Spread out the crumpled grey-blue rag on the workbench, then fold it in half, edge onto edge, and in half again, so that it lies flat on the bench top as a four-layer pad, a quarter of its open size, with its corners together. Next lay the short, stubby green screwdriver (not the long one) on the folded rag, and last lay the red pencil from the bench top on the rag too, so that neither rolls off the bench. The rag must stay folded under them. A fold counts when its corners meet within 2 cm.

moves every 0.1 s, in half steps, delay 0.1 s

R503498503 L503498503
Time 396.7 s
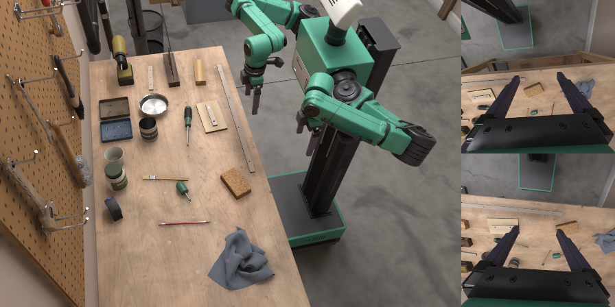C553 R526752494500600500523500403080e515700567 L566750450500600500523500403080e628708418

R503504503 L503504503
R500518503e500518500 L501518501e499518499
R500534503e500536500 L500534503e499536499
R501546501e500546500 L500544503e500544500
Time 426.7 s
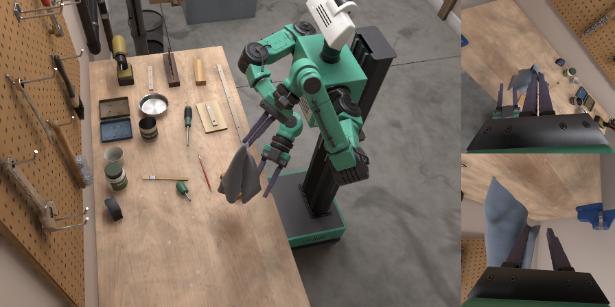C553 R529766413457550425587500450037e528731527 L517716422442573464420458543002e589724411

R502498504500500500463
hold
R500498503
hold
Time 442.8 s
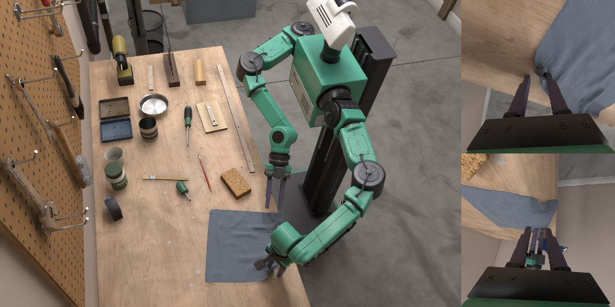C553 R545793417492569428600507496030e525743530 L545811371500600500434500575032e605738410

L503416506
R502496504 L503410506
L503420503
L503454503
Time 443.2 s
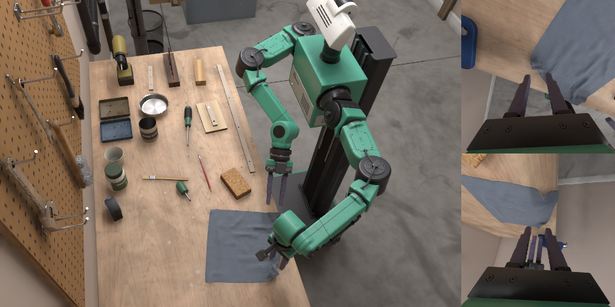C553 R545789417492569428600507496030e525739530 L545794371499600500434500575032e607733410

L503486503
hold
hold
L500526508500494500506
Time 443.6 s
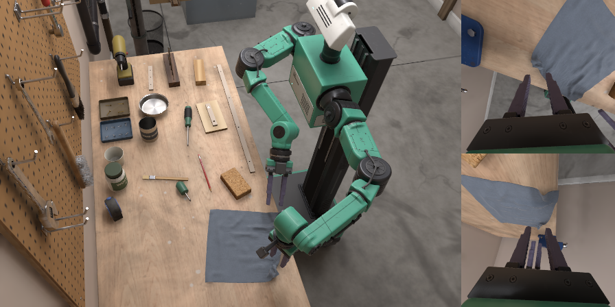C553 R545789417492569428600507496030e525739530 L545791371500600500434500575032e606733410

L498556514500490500512
L496570516500488500500
L495568514500488500500
L497554509500492500500
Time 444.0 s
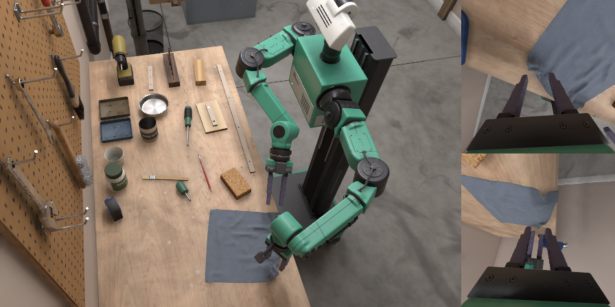C553 R545789417492569428600507496030e525739530 L544803373500600500428500570044e606735410

L500540506
L500530503499498501500
L503524503499500501505
L504514501499498501500
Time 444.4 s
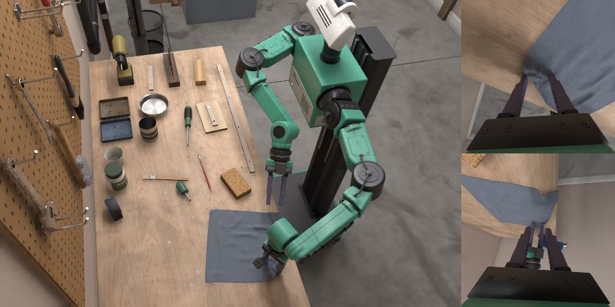C553 R545789417492569428600507496030e525739530 L543812374500600500426500568044e605739410

L506504500500498500513
L508504497501498499500
L510504496500496500510
L511504494
